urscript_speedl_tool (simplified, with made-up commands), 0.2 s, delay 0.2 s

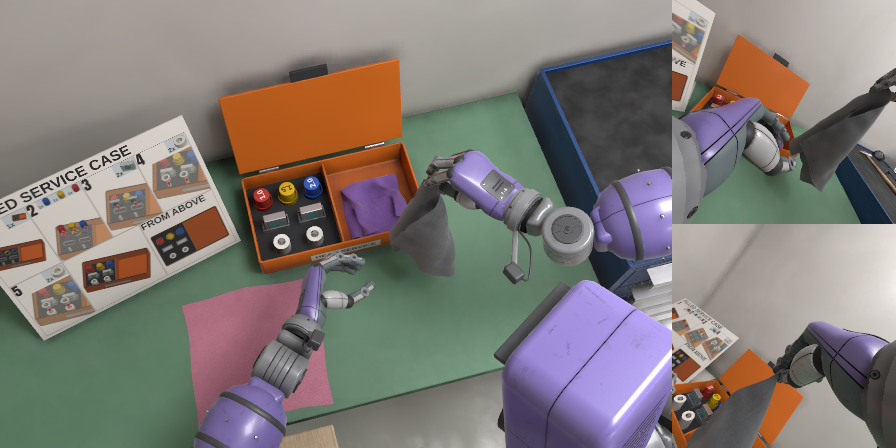R 126 953 504, -52 72 45, -55 -69 47, 0, tips 14 41 125, 24 49 125, 7 49 126, -10 43 56. L 16 1109 408, 85 37 38, 41 0 -91, 28, tips 15 -26 124, 21 -69 125, 4 -69 125, -13 -70 122. Base. Camera 1300, -2 91 41, 100 3 0

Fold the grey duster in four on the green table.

right: speedl(in_tool([0.011, -0.007, -0.005, 0.00, 0.44, -0.48]), a=5)
right: rq_move(255)
right: set_thumb([0.000, 0.000, 0.000])
right: set_index([0.000, 0.000, 0.000])
right: set_middle([0.000, 0.000, 0.000])
right: set_ring([0.000, 0.000, 0.000])
left: speedl(in_tool([0.008, -0.002, 0.030, -0.03, 0.01, 0.00]), a=5)
left: rq_move(176)
left: set_thumb([0.000, 0.000, 0.000])
left: set_index([0.000, 0.000, 0.000])
left: set_middle([0.000, 0.000, 0.000])
left: set_ring([0.000, 0.000, 0.000])
set_base([0.000, 0.000, 0.00])
